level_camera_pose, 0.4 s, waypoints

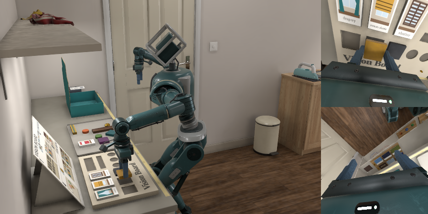R -159 563 2223, 0 100 0, -8 0 -100, 110. L -170 701 1194, 0 100 0, -36 0 93, 55. Base. Camera 767, -1 33 95, 100 2 0
R460641806500600500492500400110 L457675548500600500464500593055 B500500500

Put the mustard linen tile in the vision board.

L458677548500600499464501593045
